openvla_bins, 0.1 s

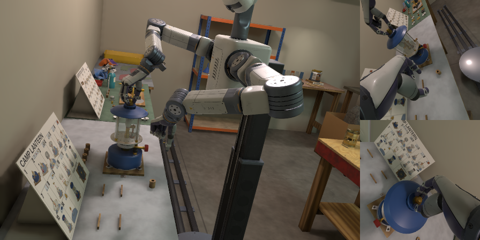R -215 -83 1365, -14 93 33, -81 8 -58, 16, tips 14 30 124, 24 61 125, 6 62 125, -10 43 56, -22 42 51. L -58 89 1158, -15 93 33, 39 36 -84, 27, tips 15 -18 125, 15 -76 125, 6 -43 74, -10 -40 66, -21 -39 60. Base. Camera 1538, 15 -93 -33

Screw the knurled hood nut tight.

128 128 128 123 161 140 4 128 128 128 128 128 128 128 128 128 128 128 128 128 128 128 128 128 128 128 128 128 71 128 128 128 128 128 128 128 128 128 128 128 128 128 128 128 128 128 128
